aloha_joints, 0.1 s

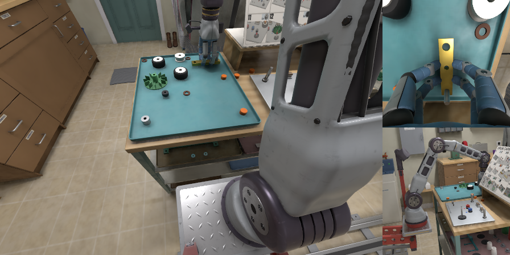R joints -2 25 92 0 64 2, 881 22 23, -1 0 -100, 100 0 -1, 20, tips 18 -17 146, 18 19 146, -18 18 146, -18 -18 146. Torso joints 156. Base. Camera 318 179 317, 57 -9 -82, -16 -99 0
[-0.038, 0.429, 1.601, 0.000, 1.119, 0.037, 0.16, 0.018, -0.017, 0.146, 0.018, 0.019, 0.146, -0.018, 0.018, 0.146, -0.018, -0.018, 0.146, 0.156, 0.000, 0.000, 0.000]

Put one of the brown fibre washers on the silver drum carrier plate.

[-0.038, 0.411, 1.566, 0.000, 1.172, 0.037, 0.04, 0.018, 0.004, 0.136, 0.018, -0.012, 0.130, -0.018, -0.013, 0.130, -0.018, 0.012, 0.131, 0.156, 0.000, 0.000, 0.000]
